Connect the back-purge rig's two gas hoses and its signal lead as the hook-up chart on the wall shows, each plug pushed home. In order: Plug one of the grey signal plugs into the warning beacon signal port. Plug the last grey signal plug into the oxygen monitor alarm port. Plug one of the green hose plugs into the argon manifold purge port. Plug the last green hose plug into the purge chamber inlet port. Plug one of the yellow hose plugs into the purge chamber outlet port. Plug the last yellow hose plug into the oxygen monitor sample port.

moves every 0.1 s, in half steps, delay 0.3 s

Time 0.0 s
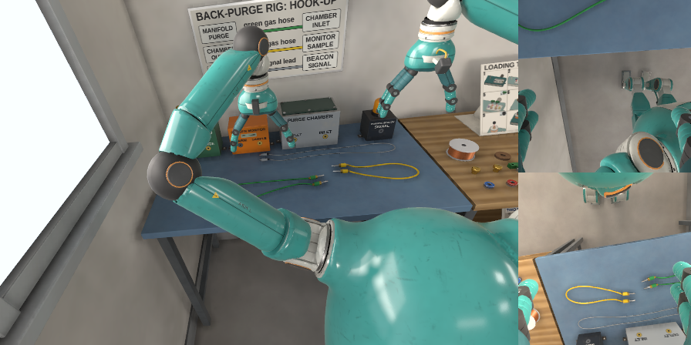C538 R581578397500600499400500507126t500425646i512574647m488574647e645556382 L492595399500600499600500493126t500575645i512426647m488426647e455573345

hold
R499494498 L499494498
R499478496502500499500e499480496 L499478496e499482496
R500460493503500501500e499460491 L501460494503500501500e497464495
R500446493503500501500e497452488 L501446494e495454496
R501446494e493450483 L499446496502500499500e496454501
R501452497e496452483 L499452498e498454497
R500458500e498456487 L500460500e500452493
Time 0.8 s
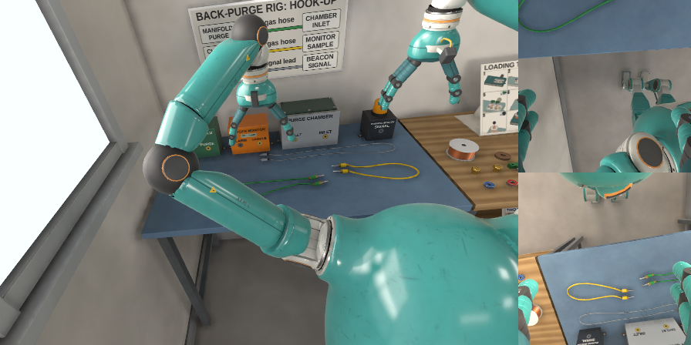C538 R581573396500600501400500507126t500425646i512574647m488574647e644552381 L492589398500600500600500493126t500575645i512426647m488426647e455569344

R499464503e499460491 L501464502e503448491
R502472506e499466496 L502472506498500501500e504446488
R501490512497500499500e504478499 L500488510e503456493
R501504512 L500502510497500499500e501482502
L500506507
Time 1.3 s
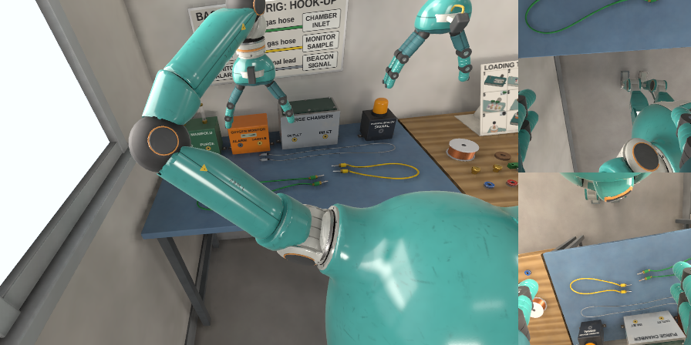C538 R581559395500600501400500507126t500425646i512574647m488574647e643539377 L492576397500600501600500493126t500575645i512426647m488426647e455555343

R499502503
R499492496501500502500
hold
hold
L500500500
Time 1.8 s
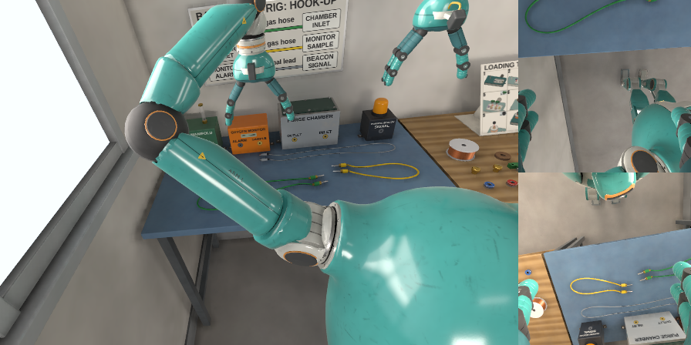C538 R581559397500600500400501507126t500425646i512574647m488574647e644537378 L492576399500600499600500493126t500575645i512426647m488426647e456550343

hold
hold
hold
hold
hold
hold
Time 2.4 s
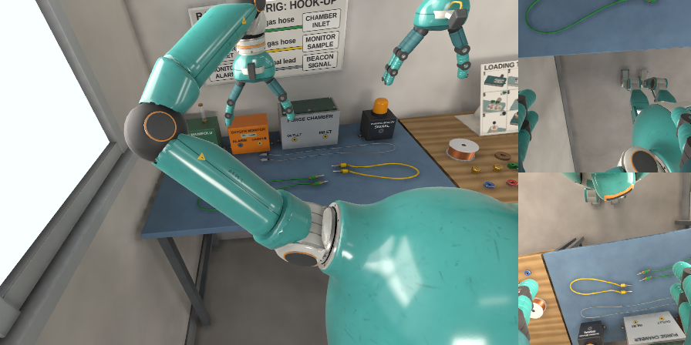C538 R581559397500600499400500507126t500425646i512574647m488574647e644537378 L492576399500600499600500493126t500575645i512426647m488426647e456550342

hold
B502502503
B510507512
B520514524
B530522537
B538528547
B543532553
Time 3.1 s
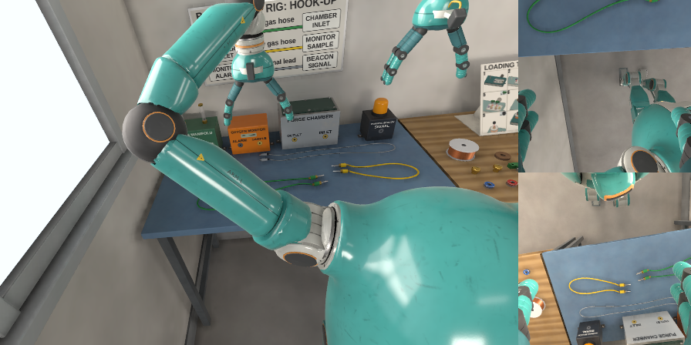C538 R580559397500600500400500507126t500425646i512574647m488574647e642537380 L491575398500600500600500493126t500575645i512426647m488426647e454550342

B546535556
B546536558
B544534555
B539529549
B532524541
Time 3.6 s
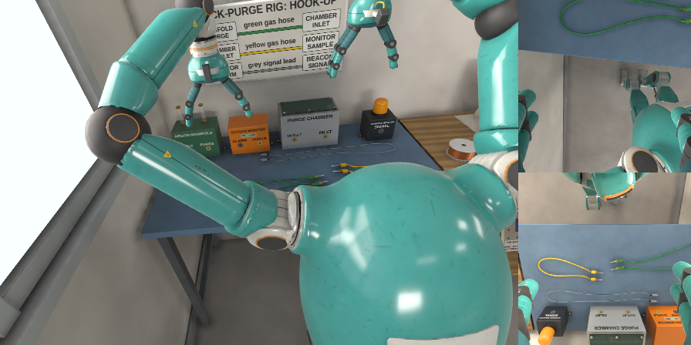C538 R551559420500600499401500488126t500425646i512574647m488574647e616537413 L463575405500600500599500512126t500575645i512426647m488426647e438550343

B523518530
B514510517
hold
hold
hold
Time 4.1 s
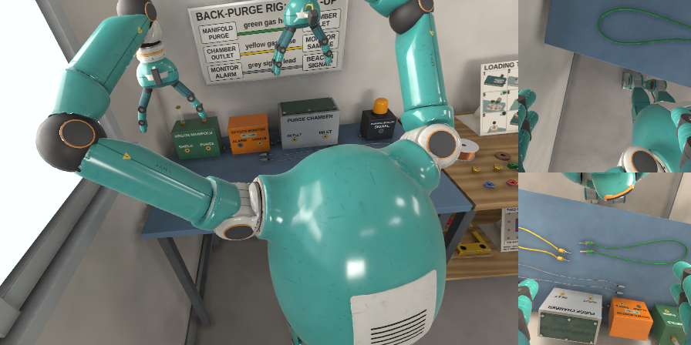C538 R519559436500600499404500471126t500425646i512574647m488574647e585537440 L435576406501600499596499529126t500575645i512426647m488426647e422550340

hold
hold
hold
hold
hold
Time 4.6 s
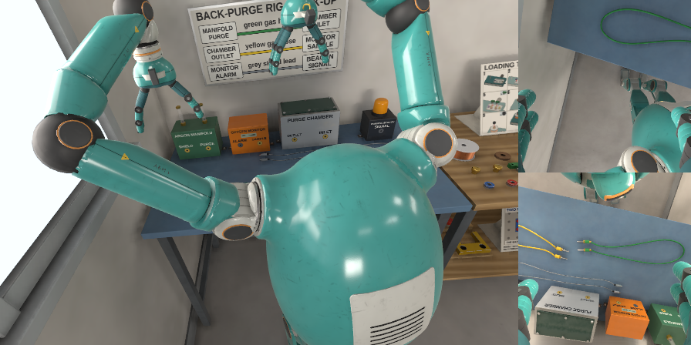C538 R519559436500600500404500471126t500425646i512574647m488574647e584537441 L435575405500600500596500530126t500575645i512426647m488426647e421550340

hold
hold
R496514508500496500500t500506500i500494500m500494500
R490532517502490499500t500512500i500488500m500488500
R481558530502482499500t500511500i500489500m500489500
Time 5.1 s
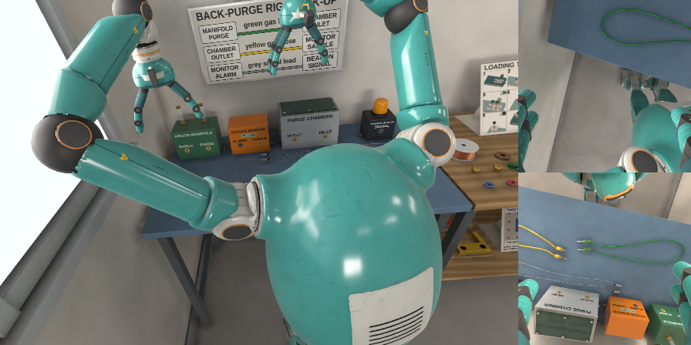C538 R518559436500600500404500471126t500425646i512574647m488574647e584537441 L434575405501600500596500530126t500575645i512426647m488426647e421550340

R475578541503474498500t500510499i500490499m500490499
R472588548503470498500t500507500i500489500m500489500e490538538
R469592550503468498500t500506500i500489500m500489500e486540536
R469594550503468498500t500505500i500488500m500488500e483546538
R469596550503468498500t500506500i500489498m500489498e483550538
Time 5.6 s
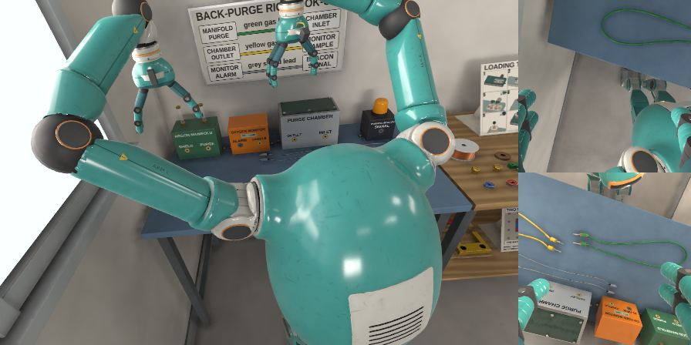C538 R515571442501600501409501458106t500438646i512561647m488561647e583543447 L434575405501600500596500530126t500575645i512426647m488426647e421550340

R469594550506466498500t500507500i500489494m500489494e482548534
R470596552506466498500t500508500i500488488m500488488e480550531
R472594551504468499500t500509499i500488486m500488486e482554531
R470592549504468499500t500509495i500489490m500489490e482552527
R469594550504468499500t500509492i500490495m500490495e480552523
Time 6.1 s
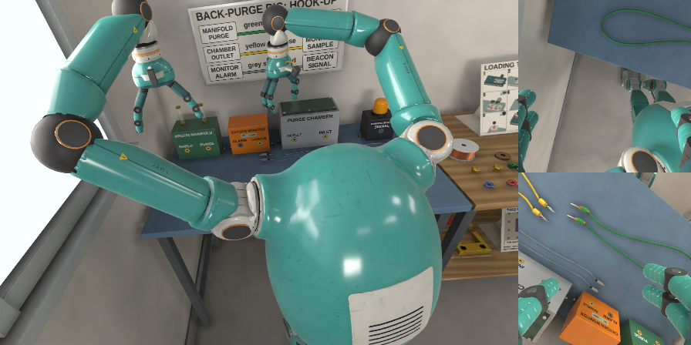C538 R506596456503600505426505433079t500447646i512543645m488543645e578555457 L434575405501600500596500530126t500575645i512426647m488426647e421550340

R469596550504468499500t500510488i500490498m500490498e480552521
R470594552506468501500t500512488i500489499m500489499
R472592551506468501500t500510491i500494499m500494499
R470594549506468501500t500508496i500495500m500495500
R470594549506468501500t500506499
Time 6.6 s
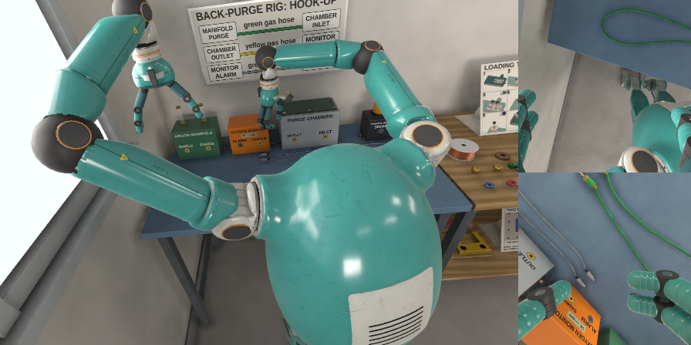C538 R499620468502600508448508415051t500460640i512527631m488527631e572570464 L434575405501600500596500530126t500575645i512426647m488426647e421550340

R472594551504468502500t500505500
R472594551504468502500t500508500e476554504
R472590548506468501500t500506500
R474580544506472501500t500505500
R481562532504480502500t500501499i500498499m500498499
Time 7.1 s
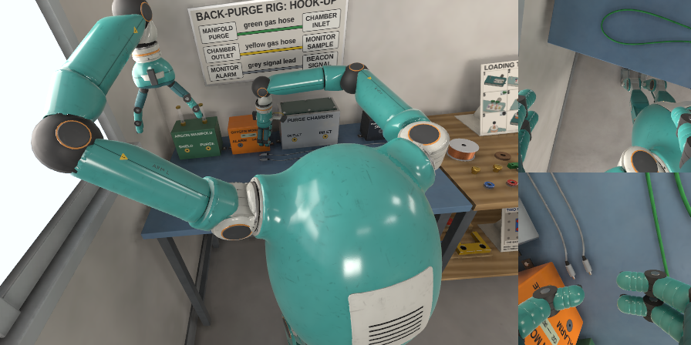C538 R490648484497599512479512403027t500475630i512518631m488518631e566587468 L434575405501600500596500530126t500575645i512426647m488426647e421550340

R489538522502486503500t500501500i500499500m500499500
R493518512t500501499i500498499m500498499
Rt500501500i500501500m500501500
Ri500501500m500501500
hold
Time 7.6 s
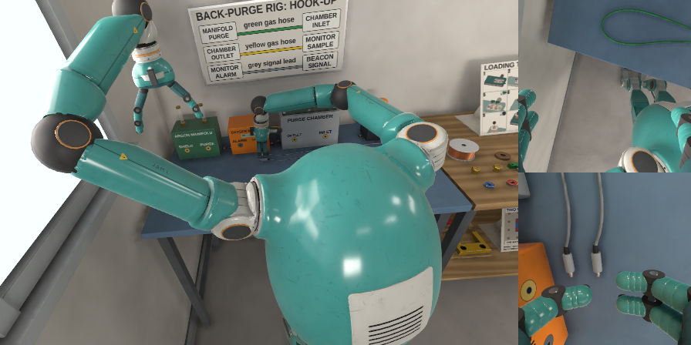C538 R483667494493599514501514401019t500480629i512517630m488517630e560599468 L434575405501600500596500530126t500575645i512426647m488426647e421550340

R501500502
R506512506
R510528510501498497500
R513542515
R512550518500498500500
R508544512500498500500
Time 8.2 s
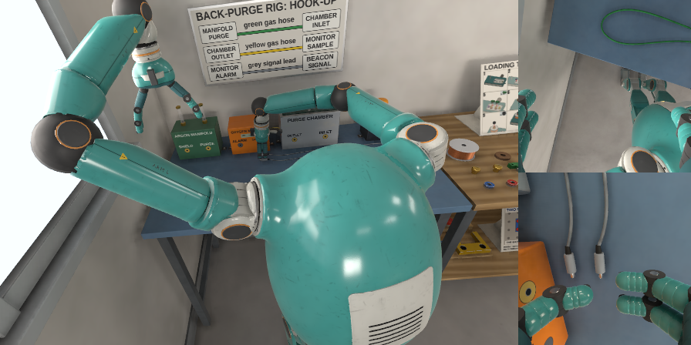C538 R483669495492599515501515401019t500481629i512517630m488517630e560600468 L434575405501600500596500530126t500575645i512426647m488426647e421550340

R504532502
R502520492497500499500
R502512484493500500500
R499506484487498499500
R499506484483498500500e493504497
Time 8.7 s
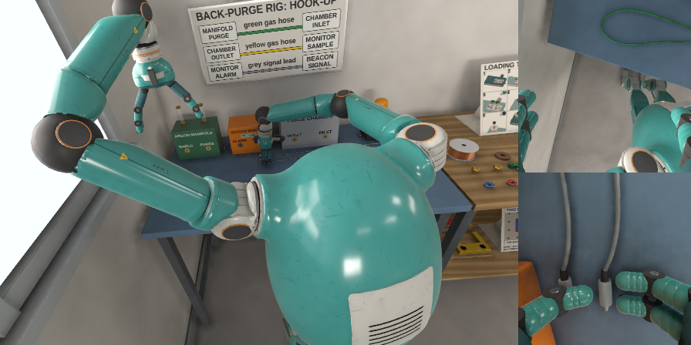C538 R486680498493599514503515401019t500481629i512517630m488517630e560607468 L434575405501600500596500530126t500575645i512426647m488426647e421550340

R498508487484500501500i500501501
R498506489488500501500i500502502
Rm500500501
R499504496497500499500i500503503
Rt500500501
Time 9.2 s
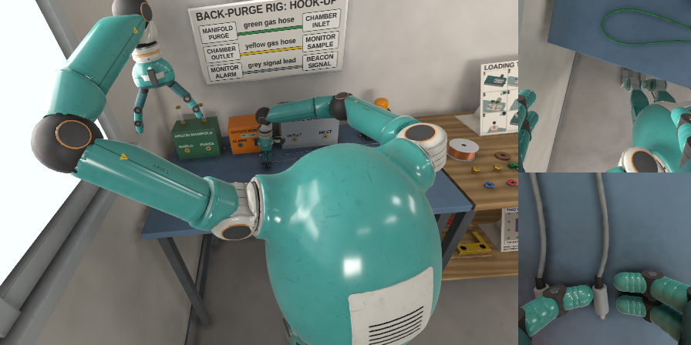C538 R486682494493600503504503400018t500481629i512515629m488517630e559608468 L434575405501600499596500530126t500575645i512426647m488426647e421550340

Ri500504503
Rt500504500i500498502m500496500
R500502500t500505500i500497501m500495500
R500500500i500496501m500495500
Rt500504500i500496501m500495500
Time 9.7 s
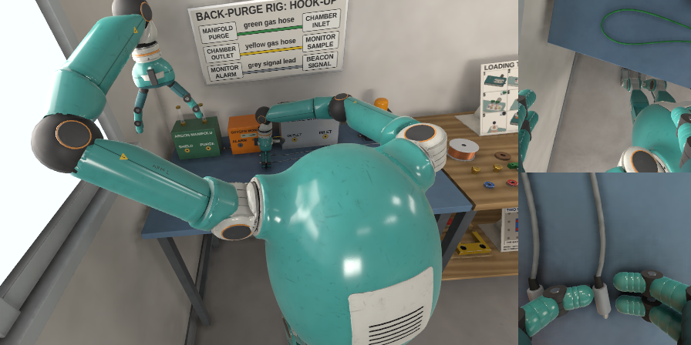C538 R486682493493600500504500400018t500482629i512516629m488517631e559609467 L434575405501600500596500530126t500575645i512426647m488426647e421550340

Rt500498500i500496501m500500499
R501500502t500498500i500496501m500501500
Rt500500499i500501500m500499499
Rt500508496i500496497m500493497
Rt500515491i500491493m500487493
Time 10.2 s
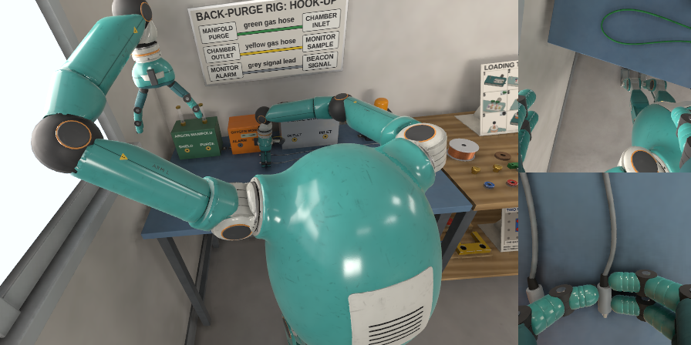C538 R486681493493600500504500400009t500486630i512511630m488512631e559609467 L434575405501600500596500530126t500575645i512426647m488426647e421550340

Rt500516491i500488493m500486493
Rt500515491m500487493
R499496498i500488494m500487493
R500490500t500515490i500487493m500486492
R500476500t500516489
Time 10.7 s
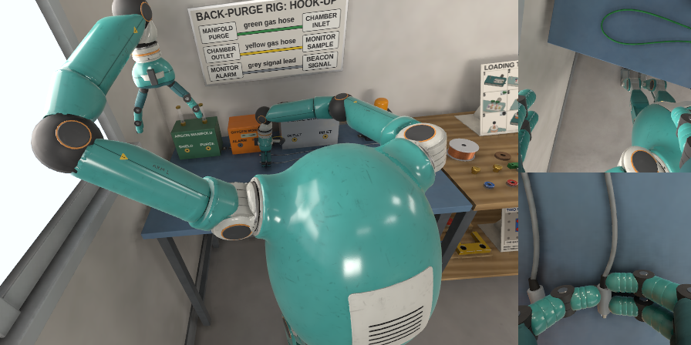C538 R486681493493600500504500400005t500488628i512509629m488510630e559609467 L434575405501600500596500530126t500575645i512426647m488426647e421550340

R500460500i500487492m500485492
R497448499t500517489i500486492
R499444498t500517488m500484491
R500454500
R501470502
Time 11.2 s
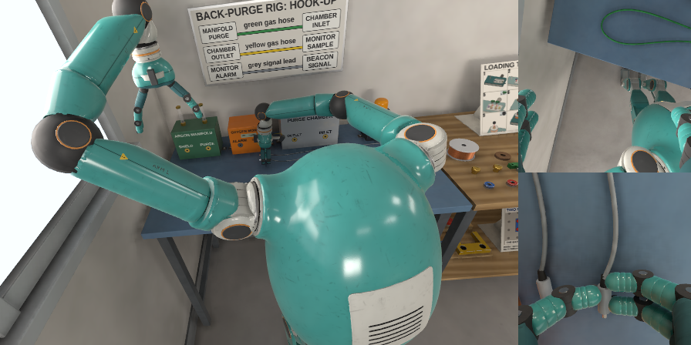C538 R486678493493600500504500400004t500489628i512509630m488510630e560606468 L434575405501600500596500530126t500575645i512426647m488426647e421550340

R500486500
hold
hold
hold
R516500502500504500500
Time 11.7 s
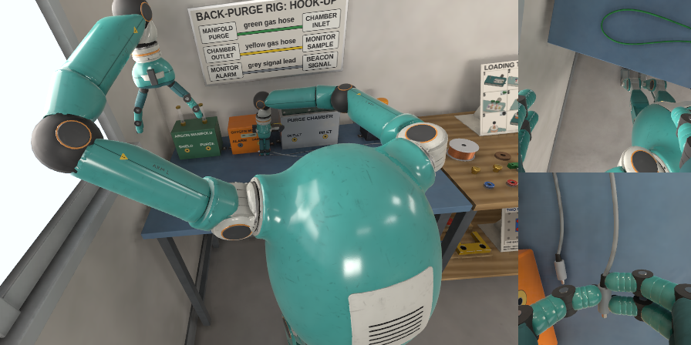C538 R486666493493600500504500400004t500489629i512509630m488510630e560601468 L434575405501600500596500530126t500575645i512426647m488426647e421550340

R538500503500512500500e541488514
R568502505500522500500e572484521
R593500505500530500500e597486522
R611502507500536500500e611488517
R617498508500538500500e614484508
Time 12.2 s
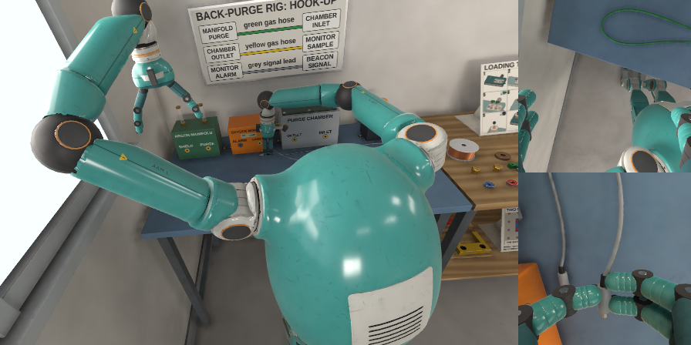C538 R491666493493600501498500400004t500489629i512509630m488510630e565600470 L434575405501600500596499530126t500575645i512426647m488426647e421550340

R618502507497540499500e611486500
R617502505497540499500e607488490
R620502506499540498500e604488483
R620500506499540498500e601486475
R618502507499538498500e598490470
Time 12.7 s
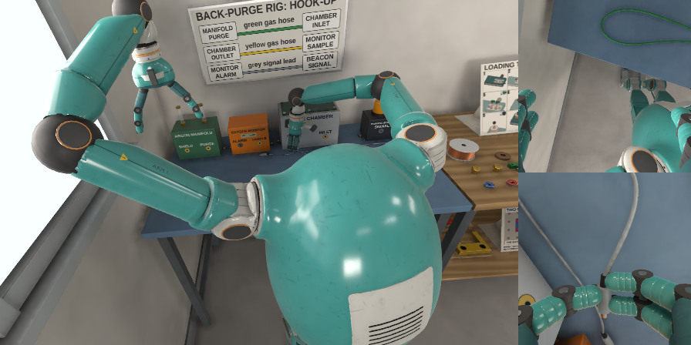C538 R522666495494600503463500407004t500489629i512509630m488510630e594596473 L434575405501600500596499530126t500575645i512426647m488426647e421550340

R617500508500538500500e593488463
R618500507500540500500e587486458
R620498506497540499500
R620502506497538499500
R618502507499540498500
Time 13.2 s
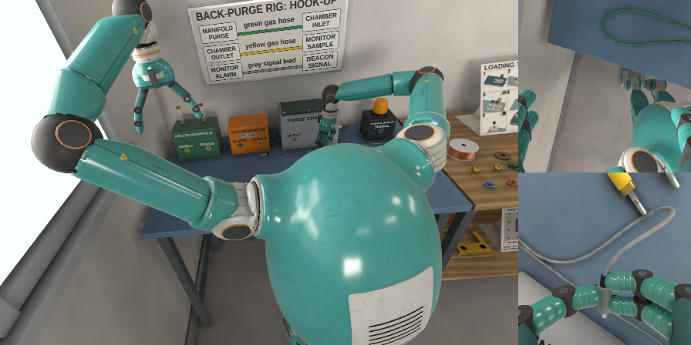C538 R555666497495600505432500427004t500489629i512509630m488510630e622592465 L434575405501600500596499530126t500575645i512426647m488426647e421550340

R617500505499540498500
R620500506500538500500
R618500507500538500500
R617500508499540498500
R607502512499536498500
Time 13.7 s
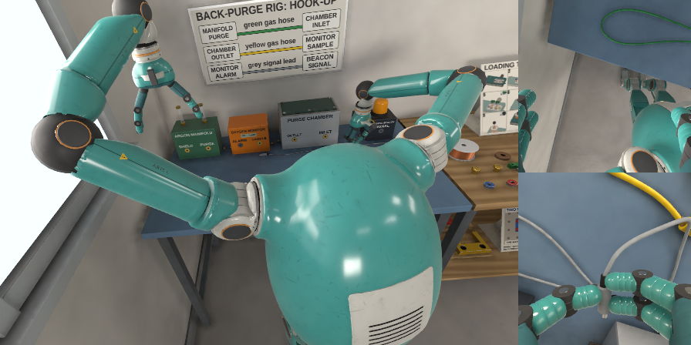C538 R587667499497600505410500457004t500489629i512508630m488510630e643590451 L434575405501600500596499530126t500575645i512426647m488426647e421550340

R591506516500530500500
R563514525502520499500
R533520531501512497500e493504514
R512518528e486504519
R500510522
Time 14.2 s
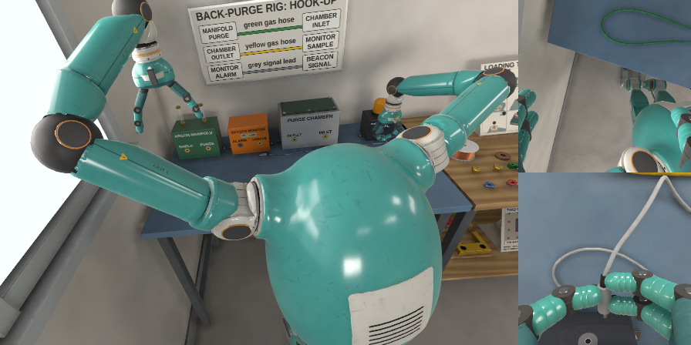C538 R613667502499600505401499487004t500489629i512508630m488510630e653588438 L434575405501600500596499530126t500575645i512426647m488426647e421550340

R500506510
hold
hold
hold
R499498506
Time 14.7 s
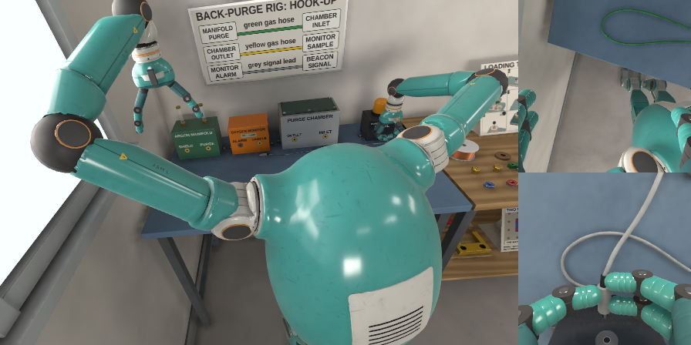C538 R618671508500600505400500492004t500489629i512508630m488510630e651589442 L434575405501600500596500530126t500575645i512426647m488426647e421550340

R498496511498500501500
R496496519
R496496522
R497498521
R498498518
R498500516
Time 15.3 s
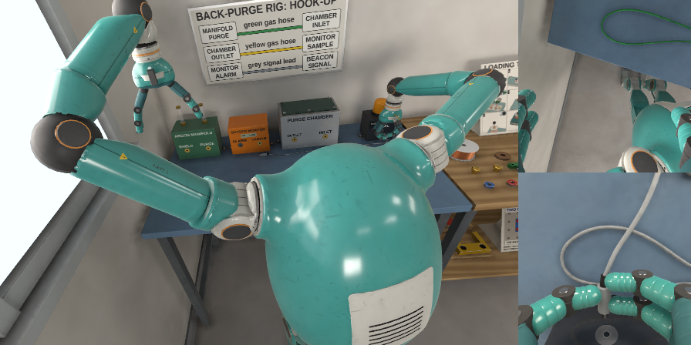C538 R618671510500600505400500492004t500489629i512508630m488510630e650590443 L434575405501600500596500530126t500575645i512426647m488426647e421550340

R500500514500502500500
R500500517
R499498520t500518487i500485491m500483490
R499498520
R499498520
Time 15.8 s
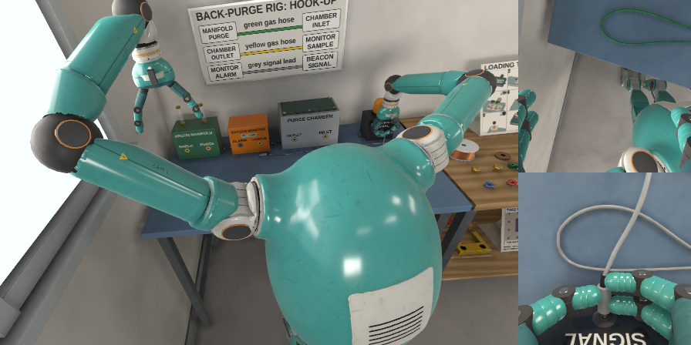C538 R617670515499600504400500493004t500489629i512508630m488510630e647591447 L434575405501600500596500530126t500575645i512426647m488426647e421550340

hold
hold
R499498506
R499498498
R501498494
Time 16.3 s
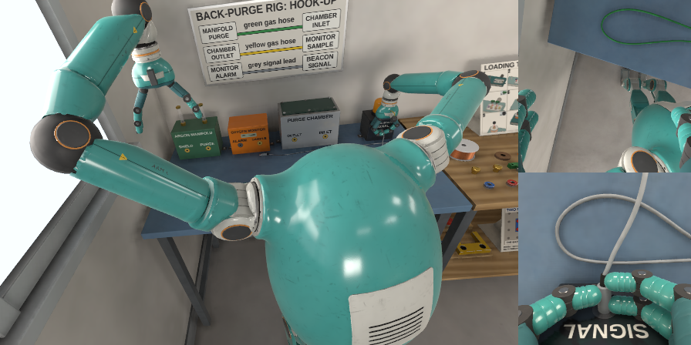C538 R617670517500600503400500493003t500489629i512508630m488510631e645592449 L434575405501600500596500530126t500575645i512426647m488426647e421550340

R500498490
hold
hold
R500500493
hold
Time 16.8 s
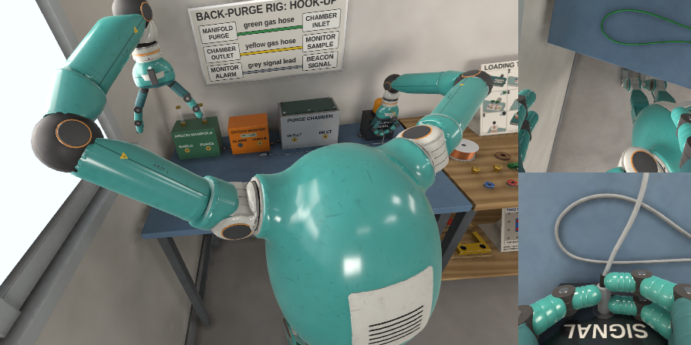C538 R617670517499600505400500493003t500488629i512508630m488510631e646592448 L434575406501600500596500530126t500575645i512426647m488426647e421550340

hold
R501500494t500512491i500492494m500490493
Rt500499498i500505499m500503498
R499500496t500489500i500514500m500512499
Rt500487501i500515501m500513500
R501496494t500487502m500511501
R502490492t500495501i500505501m500505501
R501484487
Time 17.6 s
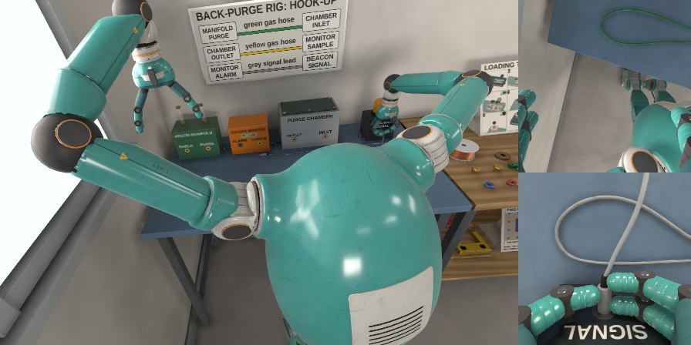C538 R617670517499600504400500493010t500486628i512512629m488513630e646592448 L434575405501600500596500530126t500575645i512426647m488426647e421550340

R501478480t500501499
R501474470
R498474458t500501500
R486478447
R468482442500502500500
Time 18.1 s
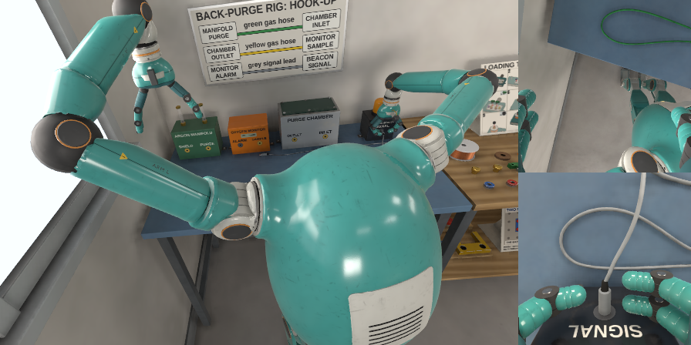C538 R617667514500600504400500493031t500475630i512523631m488523631e648590445 L434575405501600500596500530126t500575645i512426647m488426647e421550340

R439488442500504500500
R415494442498506501500
R400498442498508501500e483494518 Le500502500
R396498442500508500500e476494528
R396498442500506500500e471498536
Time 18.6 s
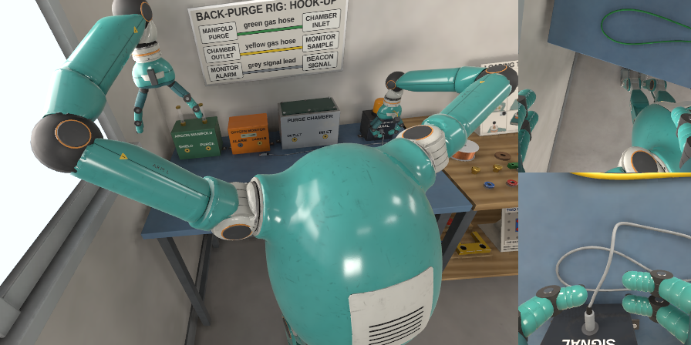C538 R610661500500600505400500494030t500476630i512523631m488523631e653586438 L434575405501600500596500530126t500575645i512426647m488426647e421550340

R405498446498506501500
R428500457498506501500
R449498472
R475500485
hold
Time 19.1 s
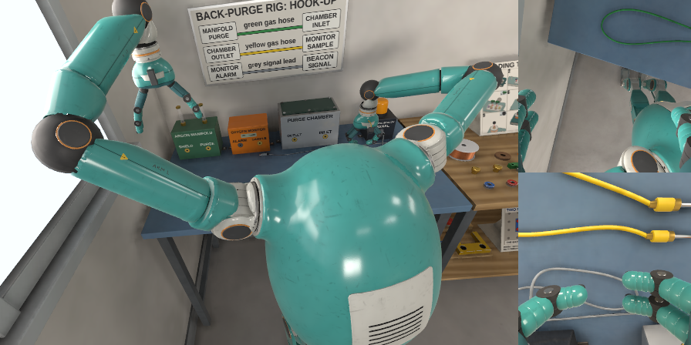C538 R583661483501600504400501501030t500476630i512523631m488523631e647585446 L434575405501600499596500530126t500575645i512426647m488426647e421550340

R500500500
hold
B500500501
B499500508
B498501522
B497502538
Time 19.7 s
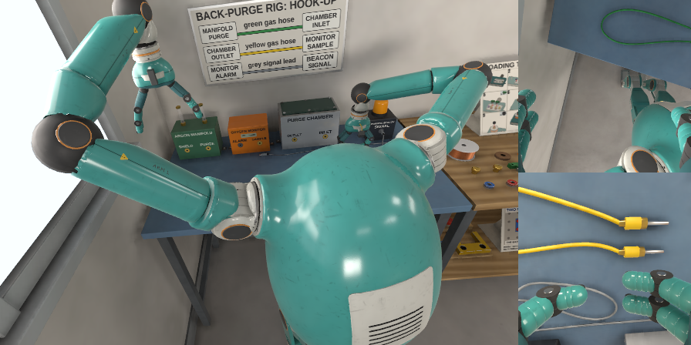C538 R576661480500600504400500502030t500476630i512523631m488523631e644586449 L434575405501600500596500530126t500575645i512426647m488426647e421550340

B496503551
B495503561
B494503568
B494503570
B494504569
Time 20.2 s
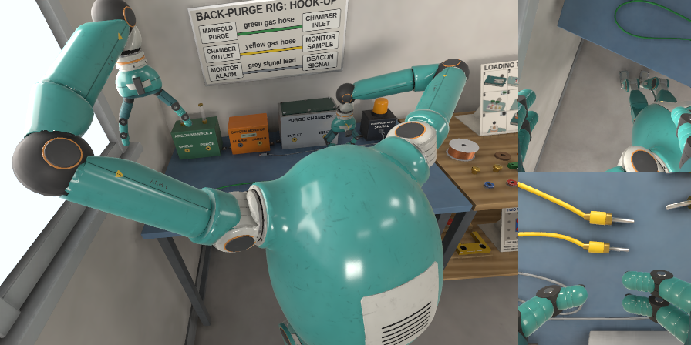C538 R560661482500600504401500489030t500476630i512523631m488523631e634586458 L429575390501600500591500542126t500575645i512426647m488426647e424550327

B495503564
B496503554
B497502543
B497501529
B499501513
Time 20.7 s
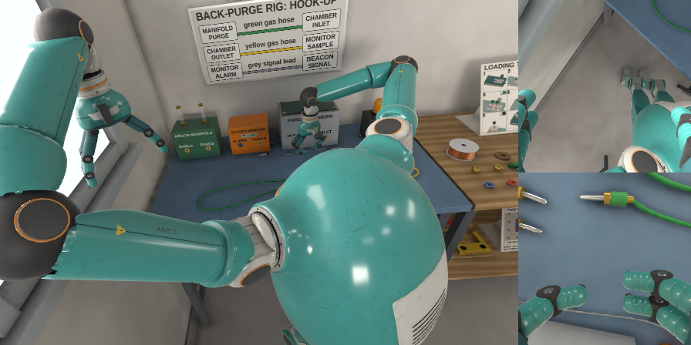C538 R529661481499600504407500464030t500476630i512523631m488523631e606586476 L425575359501600500577499563126t500575645i512426647m488426647e436550296

hold
hold
hold
hold
hold
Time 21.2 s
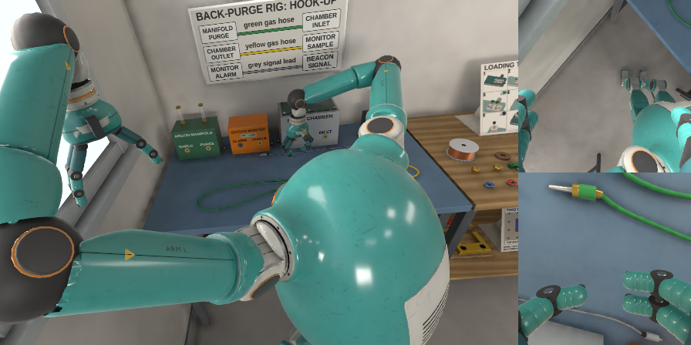C538 R520661479498600504409500458030t500476630i512523631m488523631e594586481 L425575350501600500573499569126t500575645i512426647m488426647e443550285

hold
hold
R488502508501502502500
R475504517502504503500
R455506530503508505500
R437508543506512506500
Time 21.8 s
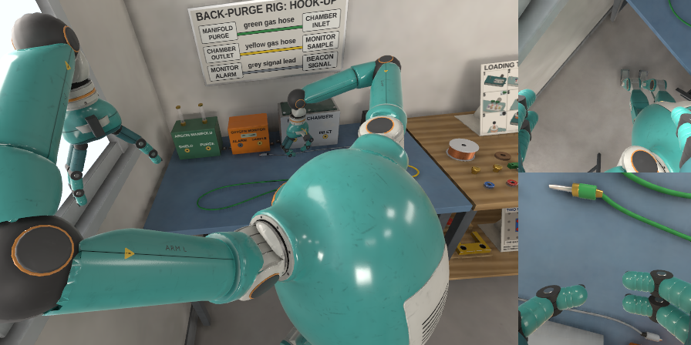C538 R520661479498600504409500458030t500476630i512523631m488523631e595586481 L425575350501600500573500568126t500575645i512426647m488426647e443550286

R421510551507514507500
R414510556508514509500
R414510556508514509500e427514510
R416510557508514509500e427512506
R419510555510514508500e432514503
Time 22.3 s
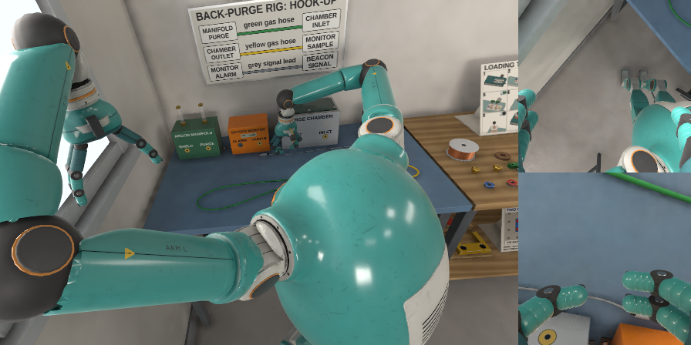C538 R506663488494600508406497466030t500476630i512523631m488523631e583589485 L425575350501600500573500569126t500575645i512426647m488426647e443550286

R428510547510512508500
R448506533507508507500
R469502521505506504500
R486502512
hold
